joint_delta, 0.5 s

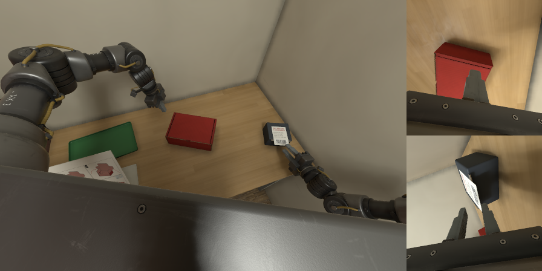R joints 37 57 -116 91 56 -8 -19, 482 -355 880, 87 36 -33, -34 -2 -94, 28. L joints 79 34 -100 73 -65 6 37, 586 277 954, 0 -21 -98, 100 -3 0, 0. Torso joints 887. Base. Head 8 60. Camera 116 9 1565, 49 7 -87, 14 -99 0

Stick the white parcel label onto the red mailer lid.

R505460522425468509541472 L500500500501500500501500 B500500500
